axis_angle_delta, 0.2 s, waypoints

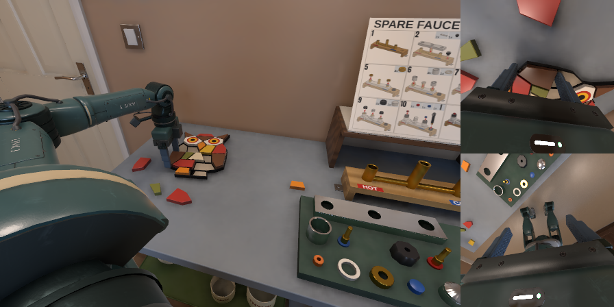R 349 -46 352, 0 0 -100, 0 -100 0, 110. L 364 609 31, 1 0 -100, 77 64 1, 77. Base. Head 45 34. Camera 92 62 438, 58 58 -57, 71 -71 0

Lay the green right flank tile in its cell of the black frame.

left position: -0.5 -0.3 1.7; rotation: -0.32 0.22 0.92 0.5; gripper: 7.0
base: 0.0 0.0 0.0
